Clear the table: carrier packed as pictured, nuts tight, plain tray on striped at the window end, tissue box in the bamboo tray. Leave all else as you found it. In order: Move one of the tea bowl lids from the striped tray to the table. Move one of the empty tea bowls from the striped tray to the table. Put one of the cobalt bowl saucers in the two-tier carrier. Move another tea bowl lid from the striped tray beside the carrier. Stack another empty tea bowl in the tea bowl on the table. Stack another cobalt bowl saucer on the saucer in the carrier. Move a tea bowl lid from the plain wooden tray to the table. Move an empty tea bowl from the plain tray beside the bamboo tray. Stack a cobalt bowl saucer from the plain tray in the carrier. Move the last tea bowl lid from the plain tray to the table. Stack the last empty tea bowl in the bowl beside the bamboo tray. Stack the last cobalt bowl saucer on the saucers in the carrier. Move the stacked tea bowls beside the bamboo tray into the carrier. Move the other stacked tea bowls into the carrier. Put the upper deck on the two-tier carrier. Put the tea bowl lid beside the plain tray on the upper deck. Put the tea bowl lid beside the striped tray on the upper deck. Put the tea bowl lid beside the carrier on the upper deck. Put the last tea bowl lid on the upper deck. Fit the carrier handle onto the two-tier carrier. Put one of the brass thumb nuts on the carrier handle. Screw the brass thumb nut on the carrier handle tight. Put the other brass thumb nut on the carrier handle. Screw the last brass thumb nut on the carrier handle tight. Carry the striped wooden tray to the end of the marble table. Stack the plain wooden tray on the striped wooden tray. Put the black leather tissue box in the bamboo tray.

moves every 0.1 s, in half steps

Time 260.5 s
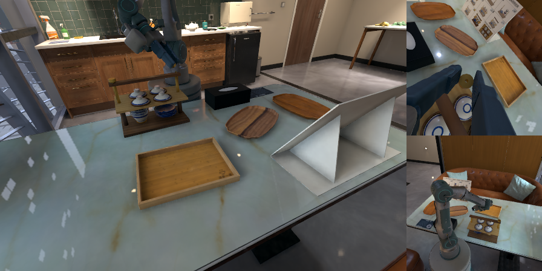C534 R467542445564569465462489408026e455445540

R443524600503492501500
R459524580
R474518553
R487510526
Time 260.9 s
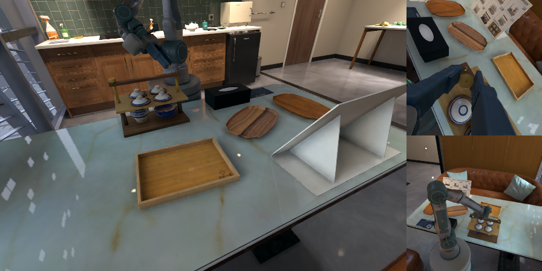C534 R460547460564569467464489407026e457445545

hold
R499498503
R499498503500498500500
hold
